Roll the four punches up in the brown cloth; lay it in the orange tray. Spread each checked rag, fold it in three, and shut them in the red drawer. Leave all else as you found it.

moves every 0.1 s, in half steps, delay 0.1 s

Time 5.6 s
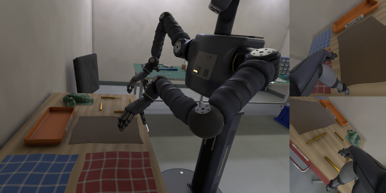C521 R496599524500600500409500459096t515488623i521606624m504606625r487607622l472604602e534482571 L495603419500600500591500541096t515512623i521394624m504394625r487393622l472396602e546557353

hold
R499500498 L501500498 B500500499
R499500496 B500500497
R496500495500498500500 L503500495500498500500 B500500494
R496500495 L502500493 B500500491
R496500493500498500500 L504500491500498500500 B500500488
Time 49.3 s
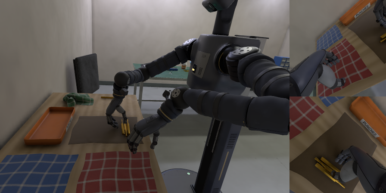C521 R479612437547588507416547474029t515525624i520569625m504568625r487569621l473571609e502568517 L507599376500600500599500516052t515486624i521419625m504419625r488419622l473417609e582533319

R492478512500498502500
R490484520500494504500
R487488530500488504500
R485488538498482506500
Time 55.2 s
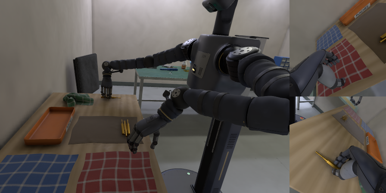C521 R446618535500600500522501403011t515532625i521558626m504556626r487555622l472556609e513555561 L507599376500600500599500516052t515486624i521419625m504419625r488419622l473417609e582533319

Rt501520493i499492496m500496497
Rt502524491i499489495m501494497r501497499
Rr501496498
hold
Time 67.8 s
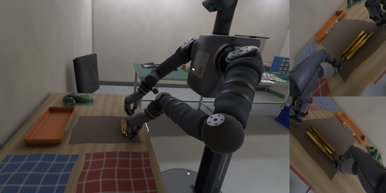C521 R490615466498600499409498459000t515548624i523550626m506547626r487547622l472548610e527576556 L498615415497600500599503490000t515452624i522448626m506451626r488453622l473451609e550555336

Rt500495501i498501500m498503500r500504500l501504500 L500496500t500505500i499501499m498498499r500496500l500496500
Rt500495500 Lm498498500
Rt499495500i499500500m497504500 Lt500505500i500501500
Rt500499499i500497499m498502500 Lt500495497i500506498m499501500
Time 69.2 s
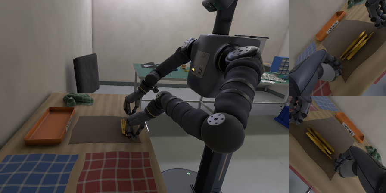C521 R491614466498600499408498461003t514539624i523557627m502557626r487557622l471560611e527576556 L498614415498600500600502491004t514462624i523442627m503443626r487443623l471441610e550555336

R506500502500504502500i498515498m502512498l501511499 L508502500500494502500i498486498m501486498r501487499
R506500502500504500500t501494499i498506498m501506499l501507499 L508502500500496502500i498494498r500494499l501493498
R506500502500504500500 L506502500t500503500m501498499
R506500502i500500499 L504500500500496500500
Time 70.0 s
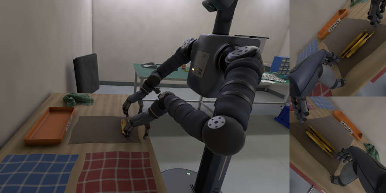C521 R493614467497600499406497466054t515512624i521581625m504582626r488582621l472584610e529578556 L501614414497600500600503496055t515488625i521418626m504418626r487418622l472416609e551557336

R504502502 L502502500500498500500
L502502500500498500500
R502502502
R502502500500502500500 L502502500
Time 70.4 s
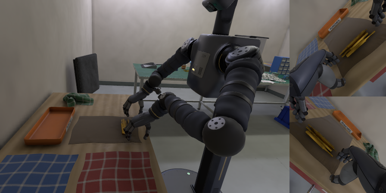C521 R494614468496600499406496467054t515513625i521581625m504582626r488582621l472584610e530578556 L502615414496600500600504498054t515487624i521418626m504418626r487418622l472416609e552557336

R500502500
R500502500 L500504500
R500504500 L500504500
R500506500 L500506500
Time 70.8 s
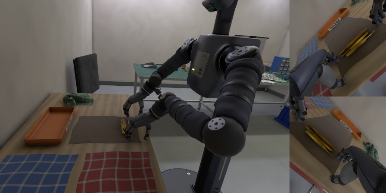C521 R494615468496600499405496468054t515513625i521581625m504582626r488582621l472584610e530579556 L502615414496600500600504498054t515487624i521418626m504418626r487418622l472416609e552558336

R500506500 L500506500
R500508500 L500506500
R500508500 L500506500
R500508500 L500508500
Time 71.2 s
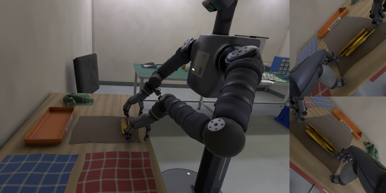C521 R494616468496600499405496468054t515513625i521581625m504582626r488582621l472584610e531579556 L502616414496600500600504498054t515487624i521418626m504418626r487418622l472416609e552558337

R500508500 L500508500e496498500
R500508500 L500508500
L500504500
hold
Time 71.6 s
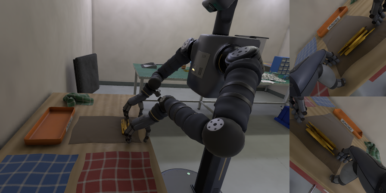C521 R494618468496600499405496468054t515512625i521581625m504582626r488582621l472584610e531580556 L502618414496600500600504498054t515488624i521418626m504418626r487418622l472416609e552558337

hold
R498504500t500503500i500497501m500496500r500497500l501498500 L498502500t500497501i500503500m500504500r500503500l501505500
R496504498t500511500i500488501m500488500r500488500l501490500 L494502500500500502500t500488501i500512500m500512500r500512500l501512500
R494504498500500502500l500489500 L492502500t500488500l500507500
R492504498t501511500i500494500m500494500r500495500l500491499 L490504500500498502500t501491498i500503499m500501499r500505500l500503500
R490504498500500502500t501504499i500496499m500498499r500497500 L490504500t502478494i500510497m501506498r500506500l500506500
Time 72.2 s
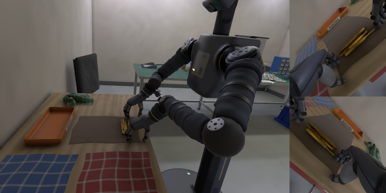C521 R494618467496600499406496467040t514517625i521572626m504572626r488573621l473576610e531580556 L501618414496600500600504498039t514482625i521428626m504428626r487427622l473425609e551558337

R490504498t501513497i500493498m500495498 L492504500500500502500t503469490i500515496m501509497r500505500l500507500
R490504500500500502500t502520495i500487497m501493498r500491500l500493500 L492502500t503469490i500517496m500511498
R492502500t501516496i500490498 L494500500500500502500t502484495m500507499r500504500l500504500
Rt501507499m500496500r500492500l500492500e496494502 L496498500t498524507i500490503m500495502r500497500l500497500
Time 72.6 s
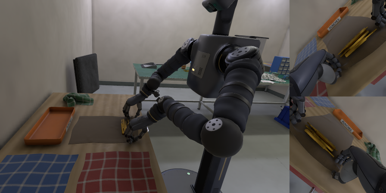C521 R492618467496600499406496467027t515525623i521566625m504568625r488570621l473572609e531580556 L500618414495600500600505498005t517457618i521439623m504434623r487433622l472431609e551559337

R500500498498500502500t500498501i500499500m500497500r500494500l500494500 Lt498529507i500488503m500493502
R500500500t499487503i500511502m500505501r500507500l500506500 Lt498529506
Rt499488503l500509500 Lt499510502i500497501
Rt499488503m500506501 Lt499504501
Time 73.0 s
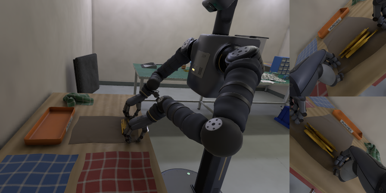C521 R491618467495600498406494467013t516534622i521560624m504563624r488561622l472563609e530579556 L499618414494600500600506498030t515475624i521429626m504431625r487430622l472429609e551558337

Rt499491502l500503500 Li500502500
hold
R500500500t500493501 L500500500t500501500
hold
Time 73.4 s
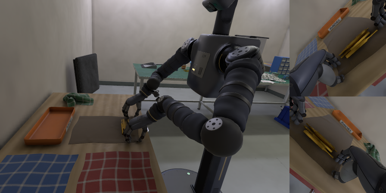C521 R491618467494600498406494468028t515526624i521569625m504569625r488570622l472572609e530579556 L499618414494600500600506498032t515477625i521430626m504430625r487430622l472428609e551558337

Rt500495501
Lt500499500
Rt500498500
Rt500501500i500499500m500499500r500498500l500498500 Lt500498500i500503499m500501500r500502500l500502500
R498502500t500507499i500496500m500495500r500495500l500495500 L498500500t500494500i500507500m500504501r500505500l500505500
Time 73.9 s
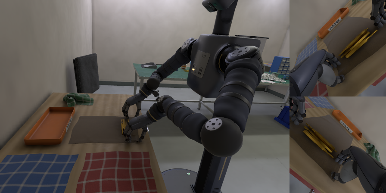C521 R491618467495600498406494468033t515522625i521569625m504569625r488570622l472572609e530579556 L499618414494600500600506498032t515477625i521430626m504430625r487430622l472428609e551558337

R496502500l500495500 L494502500i500506500m500504500r500505500l500505500
R494502498t500506500i500496500m500495500r500495500l500495500 L492502500500500502500t500494500i500505500m500505500r500505500l500505500
R494502498t500504500i500496500 L494502500t500497499i500502499m500501499r500506500l500506500
R494502498500500502500t500504500 L494502500t501491497i500505498m500503499r500506500l500506500
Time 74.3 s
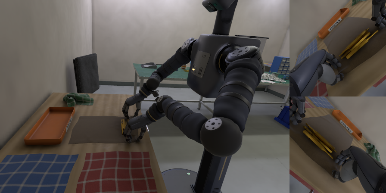C521 R490618466495600498406494467021t515528624i521565625m504564625r488564622l472566609e530579556 L498618415494600500600506498021t515472625i521437625m504435625r487436622l472434609e551558337

R494502498t501505499m500499500r500495500l500495500 L494502500t501484496i500508498m500504499r500505500l500505500
Rt501513496i500494498m500496499r500495500l500495500 Lt502480493i500510497m500506498
Rt502517494i500492497m500494498r500495500l500495500 L498500500t501484495i500508498
Rt501512496i500494498 Lt499510503i500495502m500498501r500498500l500498500
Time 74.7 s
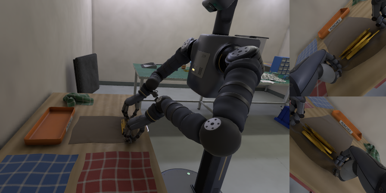C521 R489618466494600498406494468008t515537622i521559624m504561625r488559622l472561609e530579555 L497618414494600500600506498001t516458621i521444623m504440624r487442622l472440609e550559338

Rt500503500i500498500m500498500 Lt499506502i500497501m500498501r500501500l500501500
Rt500497502i500500501r500499500 Lt500505502i500499501m500499501r500502500l500502500
Rt500495502i500501501m500501501r500498500l501499500 Lt500506502i500496501m500499501r500496500l500496500
Rt500495502m500500501r500497500l501497500
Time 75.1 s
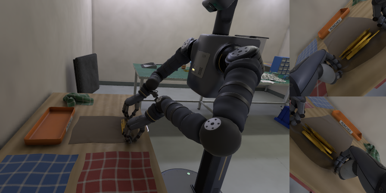C521 R489618466494600498406493468000t516542621i521557624m504558624r488557622l472559609e530579555 L497618414494600500600506498009t515464623i521441625m504438624r487443622l472441609e550558338

hold
Rt499497501l500498500
Rt499497501i500501501r500499500
Lt500503501
Rt500498501l500499500
Rr500499500
Lt499504500
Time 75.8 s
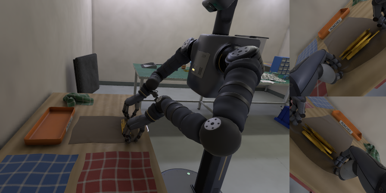C521 R489618466494600498406493468007t515536623i521559625m504558625r488554622l473556609e530579555 L497618414494600500600506498014t515467624i521438626m504438625r487437622l472435609e550558338

Rl500499500
R498502500t500505499i500496499m500498500 L498502500t500496500i500506500m500505500r500506500l501505500
R494502498t502516494i500491497m500495498 L494502500t500496500
R492502498t503527488i499485494m500492496r500499500 L492502500i500506500m500505500r500506500l500505500
R494502498t503527487i499485494m500491496l500499500 L492502500t500495500i500507500m500505500r500506500l500505500
R496502498t503524488 L494502500t500495500i500506500m500505500r500506500l500505500
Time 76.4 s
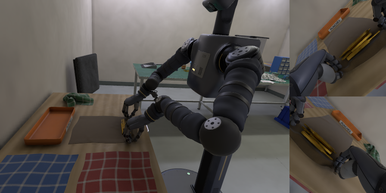C521 R489618466494600498406493468000t516543622i521555624m504555624r488553622l472555609e529579555 L496618414494600500600506498008t515466624i521443626m504442625r487443622l473440609e550558338

Rr500499500l500499500 Lt500495500i500507499m500505500r500506500l500505500
Rt504520489i500486493m501493497r500498500l500498500 Lt500494500i500507498m500505500r501506500l500505500
Ri500484493 L498502500t500493499m500506499r501505500l500505500
Rr500498500 Lt500492499m500506499l500505500
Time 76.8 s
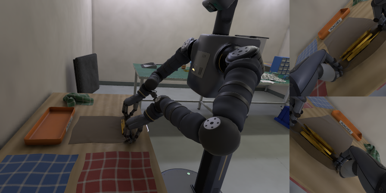C521 R488618466494600498406493468000t514549620i520554625m504551623r488552622l472553609e529579555 L496618414494600500600506498001t515464625i521449626m504447626r487450622l472446609e550558338

Lt501484495i499509497m500504498
Rm500494498l500499500 Lt503472488i498516493m501507495
Lt505461480i496522489m501511493
Rt503518490
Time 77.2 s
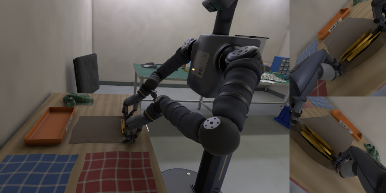C521 R488618466494600498406493468000t515550619i524553624m505551623r488550622l472552609e529579555 L495618414494600500600506498000t515462626i520449626m504449626r488453622l472451609e550558338

R500500500r500499500 Lm501510495
Rt504519490 Lt504468483
hold
hold
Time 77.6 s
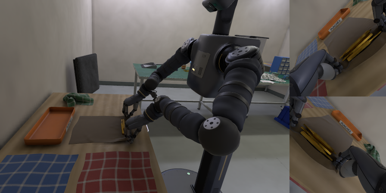C521 R488618466494600498406493468000t515550619i524552624m504550624r488549622l472551609e529579555 L495618414494600500600506498000t514455623i523447626m504456622r488453622l472451609e550558338

R500500500500500498500m500494497l500499500
R500496500i496485493r500499500 L500496500500500498500i495524489
R500490500500500498500t504519489 L500492500500500496500
R498488500500500496500 L498488500
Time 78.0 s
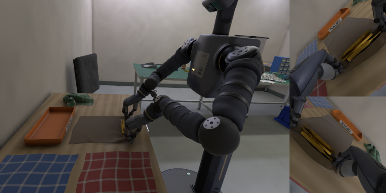C521 R488618466495600498406494468000t515554619i525550624m504549623r488548622l472550609e529579555 L495617414495600500600505498000t514455623i523447627m504455622r488453622l472451609e550558338

R498488500t503513493i495490496m501495498l500499500 L500488502500500498500
R500488500502500498500 L500488502500500496500
R500488498502500496500i496491496 L498486500
R500488498i498488494r500499500 L498488500500500496500
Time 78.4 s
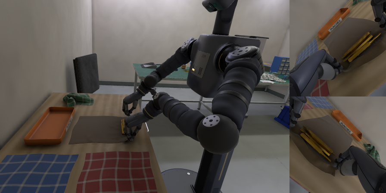C521 R488615466497600498406496467000t514559616i522548623m504548623r488548622l472550609e527578554 L495615415497600500600503498000t514454623i523448626m504455623r488453622l472451609e549557338

R498490500502500498500t505511493m501495497r500503500l501504500 L500490500
R500494500500500498500t505511493
Rt504504497i501492498m501496499l500503500
Rt503496502i502498500m501498500
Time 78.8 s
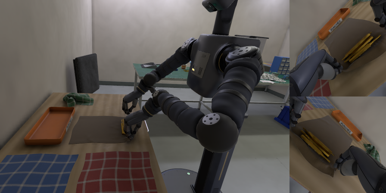C521 R488613465499600499405499467000t512559616i519547622m503549624r488550622l473552609e526578553 L495613415499600500600501498000t514454623i523448626m504455623r488453622l472451609e548556338

R500500500t501488505i502502501m500501501
Rt499485506i501503501m500503502
Rt499486505i501503502
Ri501503502
Rt498487505i501503502
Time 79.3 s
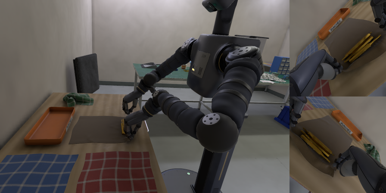C521 R488613465499600499405499468000t514556617i523549624m503548624r488551622l472553609e526578553 L495613415499600500600501498000t514454623i523448626m504455623r488453622l472451609e548556338

Rt498487504i502503501m499503502
R504496500t497481504i502508502m499509502r499506501l499506501
R506494500500502500500t497470505i502518503m498519503r499514501l499514501
R506494500500504502500t497466505i503522503m498527503r500525501l500521500
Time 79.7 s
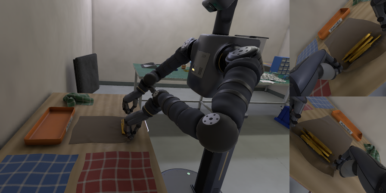C521 R488613465499600499405499468000t514553617i524550626m503547624r488552622l472554609e526578553 L495613415499600500600501498000t514454623i523448626m504455623r488453622l472451609e548556338

R506496500500504502500t497468504i502521502r501519500l501519499
R508496500t500485501i500512500m501512500r501511499
R508498502500502500500i500511499m500505499r500504499
R506498502t502499501i499509498m501502499r500501499
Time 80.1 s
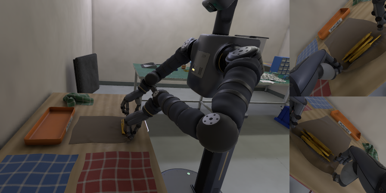C521 R490612465498600499405498470037t511519622i525568629m502573627r488575622l472576609e526579553 L495613415499600500600501498000t514454623i523448626m504455623r488453622l472451609e548556338

R506500500i498508498m501501499
R508500500t502501501
R510500500i498500499
R508502502m501500500
